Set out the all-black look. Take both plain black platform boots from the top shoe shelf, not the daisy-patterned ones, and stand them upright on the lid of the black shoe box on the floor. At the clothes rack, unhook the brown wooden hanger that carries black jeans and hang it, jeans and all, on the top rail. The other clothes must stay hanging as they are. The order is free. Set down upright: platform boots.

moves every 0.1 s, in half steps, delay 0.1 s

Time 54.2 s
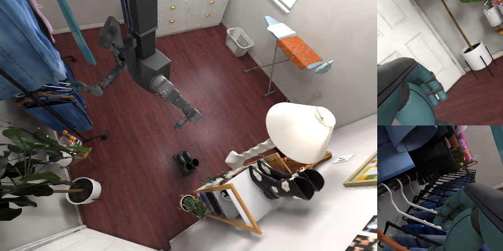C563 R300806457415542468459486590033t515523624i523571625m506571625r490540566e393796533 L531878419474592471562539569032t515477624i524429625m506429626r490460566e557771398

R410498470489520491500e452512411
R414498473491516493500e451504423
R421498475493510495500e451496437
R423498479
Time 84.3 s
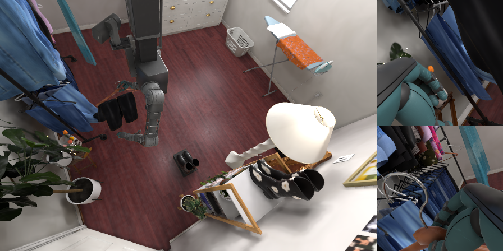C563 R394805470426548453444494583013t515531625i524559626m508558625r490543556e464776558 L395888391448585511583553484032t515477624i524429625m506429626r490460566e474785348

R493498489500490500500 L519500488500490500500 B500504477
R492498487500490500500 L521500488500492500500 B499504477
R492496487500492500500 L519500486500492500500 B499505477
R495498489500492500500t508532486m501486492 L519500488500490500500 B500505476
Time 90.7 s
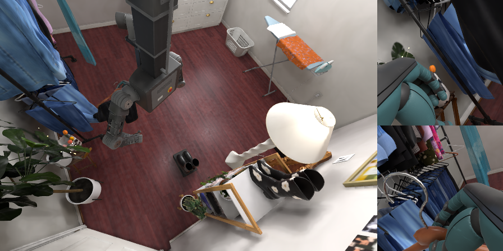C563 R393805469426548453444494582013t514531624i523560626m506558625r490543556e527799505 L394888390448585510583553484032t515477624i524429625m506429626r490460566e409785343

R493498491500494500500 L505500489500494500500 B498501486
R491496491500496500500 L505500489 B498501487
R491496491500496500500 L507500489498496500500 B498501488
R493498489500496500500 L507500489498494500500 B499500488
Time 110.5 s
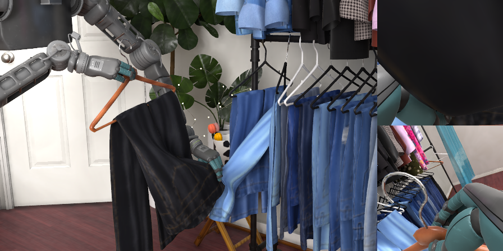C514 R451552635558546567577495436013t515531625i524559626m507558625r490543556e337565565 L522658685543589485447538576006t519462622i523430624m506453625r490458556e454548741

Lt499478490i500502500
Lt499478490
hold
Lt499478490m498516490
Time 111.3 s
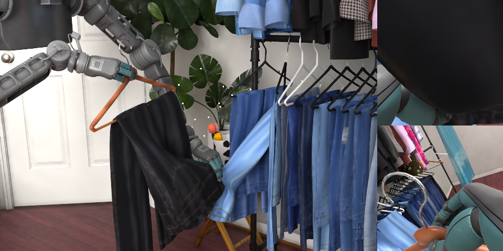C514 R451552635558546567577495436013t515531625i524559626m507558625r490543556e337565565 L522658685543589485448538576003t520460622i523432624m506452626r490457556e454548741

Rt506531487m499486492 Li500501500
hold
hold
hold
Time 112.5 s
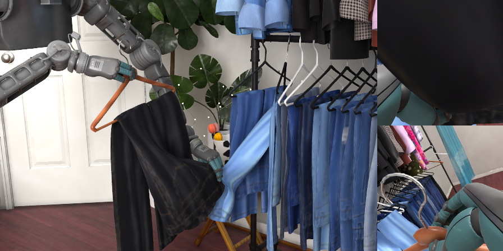C514 R451552635558546567577495436013t515531624i524559626m508558625r490543556e337565565 L522658685543589485448538576003t520460622i523433624m506451626r490457556e454548741

hold
Rt508531488i497483493m498485492
hold
hold
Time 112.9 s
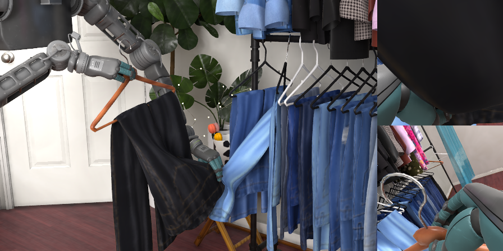C514 R451552635558546567577495436013t515531625i524559626m507558625r490543556e337565565 L522658685543589485448538576003t520460622i523433624m506451626r490457556e454548741

hold
hold
hold
hold
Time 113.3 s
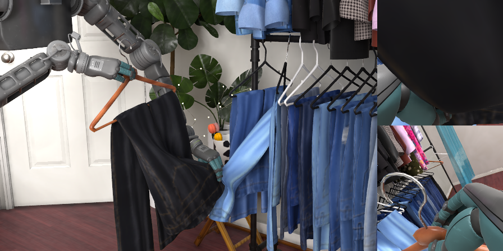C514 R451552635558546567577495436013t515530625i524559626m507558625r490543556e337565565 L522658685543589485448538576003t520460622i523433624m506451626r490457556e454548741

hold
hold
hold
hold
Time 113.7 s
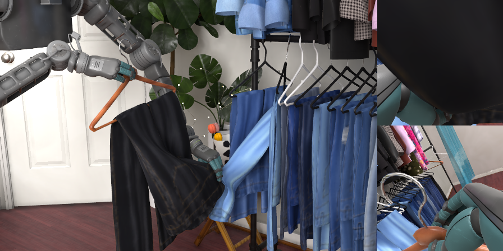C514 R451552635558546567577495436013t515530625i524559626m507558625r490543556e337565565 L522658685543589485448538576003t520460622i523433624m506451626r490457556e454548741

hold
hold
hold
hold
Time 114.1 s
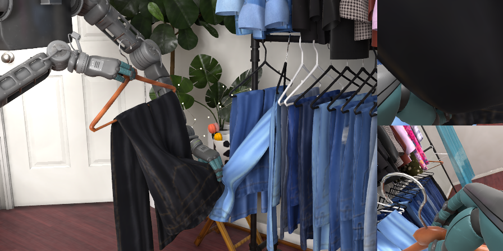C514 R450552635558546567577495436013t515530625i524559626m507558625r490543556e337565565 L522658685543589485448538576003t520460622i523433624m506451626r490457556e454548741

hold
R506500500 L503500503
R516504500 L509500506
R529506499 L514500508
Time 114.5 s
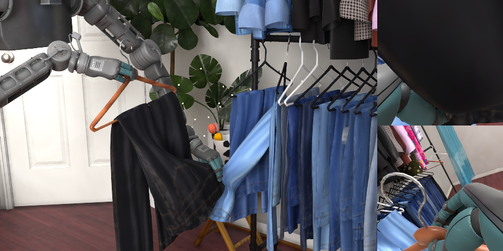C514 R451552635558546567577495436013t515530625i524559626m507558625r490543556e337565565 L522658685543589485448538576003t520460622i523433624m506451626r490457556e454548741

R537508500 L520500511
R541510501500502500500e531506508 L522500512
R541512501e533504507 L521500514
R539512500 L519500513
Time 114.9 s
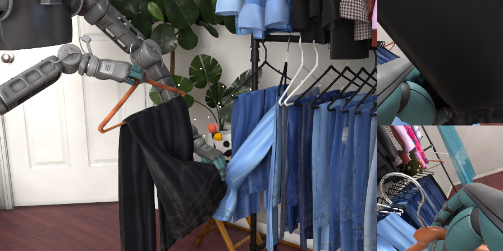C514 R459555636559546567577495436013t516530625i524559626m507558625r490543556e343566567 L526658687543589485448538576002t520459622i523433624m506451626r490457556e455548739

R539510500 L517502513
R541510501 L513502507e514494479
R539510500 L511500505t498479490e523488475
R525504498 L512498503e517490484
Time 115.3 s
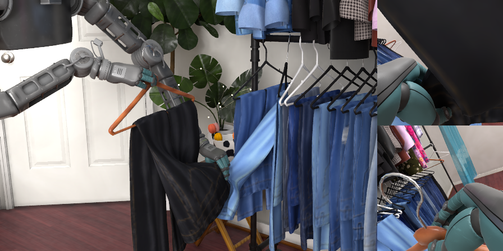C514 R468558636559546567577495436013t516530625i524559626m507558625r490543556e350567569 L529659690543589485448538576001t521458622i523433624m506451626r490457556e456548735

Le505496495
hold
R496498499
Rt506532487m498486493
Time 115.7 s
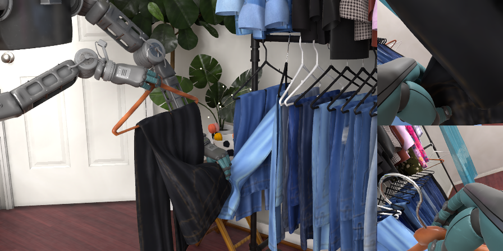C514 R470558636559546567577495436013t516530625i524559626m507558625r490543556e353568570 L530659690543589485447538576001t521457622i523433624m506451626r490457556e459547733

R502498499 L502498501
R508500500
R514502502501500498500 L503498503e508494494
R512502501m498487494 Le508494492
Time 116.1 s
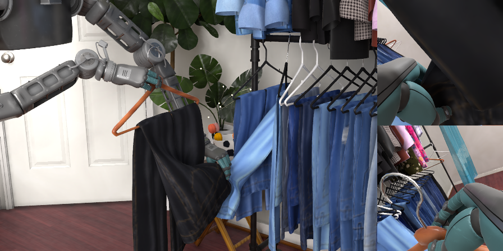C514 R471559636559546567577495436013t516530625i524559626m507557625r490543556e353568570 L530659690543589485447538576001t521457622i523433624m506451626r490457556e459547733

hold
hold
Rm501490495
hold
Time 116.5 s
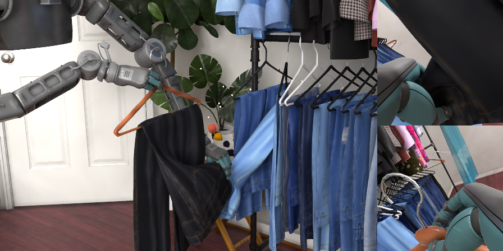C514 R472559636559545567577495436013t515530625i524560626m504557625r490543556e354568570 L530659690543589485447538576001t521457622i523433624m506451626r490457556e460546732

hold
Rt506532487m500488494
hold
hold
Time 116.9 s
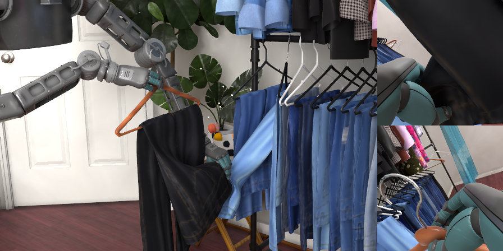C514 R472559636559545567577495436013t515530625i524560626m506558625r490543556e354568570 L530658690543589485447538576001t521457622i523433624m506451626r490457556e460546732

R501498498
L502500501
L500502500
R500498500
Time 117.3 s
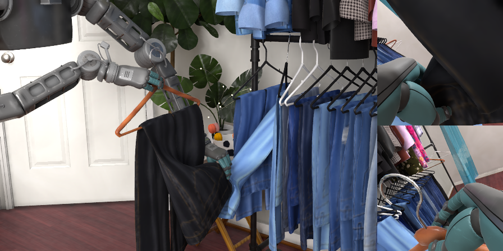C514 R472559636559545567577495436013t515530625i524559626m506558625r490543556e354568570 L530659691543589485447538576001t521457622i523433624m506451626r490457556e460546732

R500500500 L500502500
L502502501
R501500498e501506498 Le503502505
R501500498e501508498 L502502501
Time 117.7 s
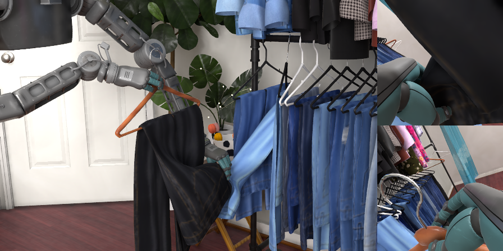C514 R472560636559545567577495436013t515530625i524559626m506558625r490543556e354568570 L530659690543589485447538576001t521457622i523433624m506451626r490457556e459547731

R501500498e501506498 L502504501
R500500500e498504499
R499502498e498504499 L499504498
R499502498e498504499 L500504500
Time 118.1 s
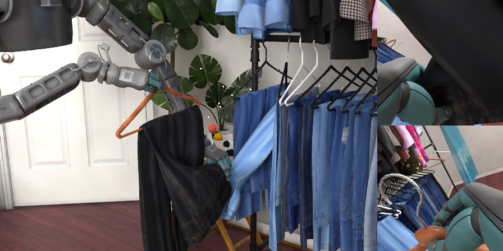C514 R472561636559545567577495436013t515530625i524559626m506558625r490543556e354569570 L530660690543589485447538576001t521457622i523433624m506451626r490457556e460547732

R501502498e500504500 L500504500
R500502500e500506500 L501504498
R500502500e500506500 L502504499
R501502498e500506500 L502504501
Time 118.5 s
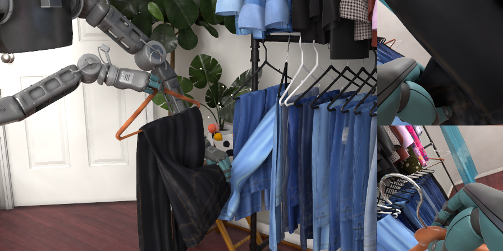C514 R472562636559545567577495436013t515530625i524559626m506558625r490543556e354570570 L530661690543589485447538576001t522457622i523433624m506451626r490457556e460548732

R501502498e498506499 L500506500
R501502498e498506499 L500506500
R498502499e498506499 L500506500
R498504499e498506499 L500506500
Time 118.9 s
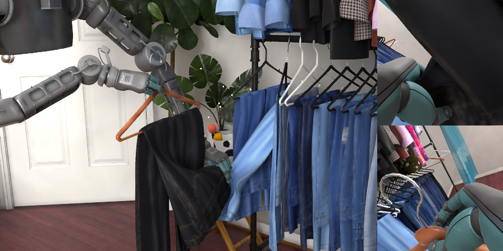C514 R472563636559545567577495436013t515530625i524559626m506558625r490543556e354571570 L530662691543589485447538576001t522457622i523433624m506451626r490457556e460550732

R501506498e498508499 L501506498
R501504498e500508500 L501508498
R501504498e500508500 L501508498
R500504500e500508500 L500508500
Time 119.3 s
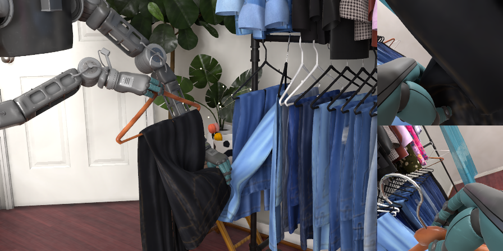C514 R472564636559545567577495436013t515530625i524559626m506558625r490543556e354573570 L530664690543589485447538576001t522457622i523433624m506451626r490457556e460551732

R501506498e500508500 L500508500
R499504498e498508499 L500508500
R499504498e498508499 L500508500
R498506499e500508500 L499508498
